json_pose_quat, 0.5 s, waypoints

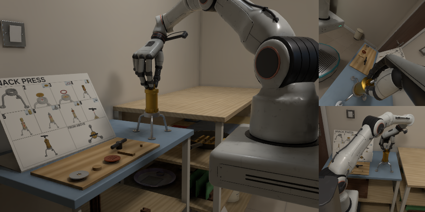R 598 -307 221, 0 -1 -100, 10 100 -1, 23, tips 21 43 178, 33 87 179, 10 88 179, -14 57 94, -30 56 84. Base. Camera 14 710 324, 47 -87 -17, -88 -47 0
{"arm": {"position": [0.598, -0.307, 0.221], "rotation": [0.001, 0.049, 0.999, -0.003], "gripper": 0.023, "thumb": [0.021, 0.043, 0.178], "index": [0.033, 0.087, 0.179], "middle": [0.010, 0.088, 0.179], "ring": [-0.014, 0.057, 0.094], "little": [-0.030, 0.056, 0.084]}, "base": [0.000, 0.000, 0.000]}

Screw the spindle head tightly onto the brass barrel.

{"arm": {"rotation": [0.001, 0.289, 0.957, -0.004], "gripper": 0.007, "thumb": [0.022, 0.058, 0.174], "index": [0.033, 0.081, 0.177], "middle": [0.008, 0.081, 0.176], "ring": [-0.014, 0.057, 0.090], "little": [-0.029, 0.056, 0.080]}}
